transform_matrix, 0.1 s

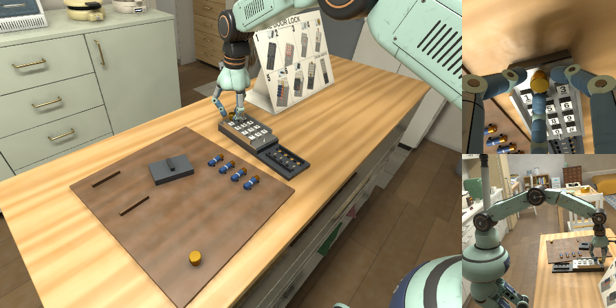R 626 -159 54, 0 0 -100, -78 -62 0, 32, tips 0 -24 146, 21 12 146, -21 12 147. Base. Camera 144 361 467, 52 -57 -63, -71 -70 4
matrix: 0.623 -0.782 0.001 0.626 -0.782 -0.623 0.001 -0.159 0.000 -0.002 -1.000 0.054; gripper: 0.032; thumb: 0.000 -0.024 0.146; index: 0.021 0.012 0.146; middle: -0.021 0.012 0.147
base: 0.000 0.000 0.000

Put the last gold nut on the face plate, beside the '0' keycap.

matrix: 0.623 -0.782 0.001 0.626 -0.782 -0.623 0.001 -0.159 0.000 -0.002 -1.000 0.062; index: 0.022 0.012 0.146; middle: -0.021 0.013 0.147
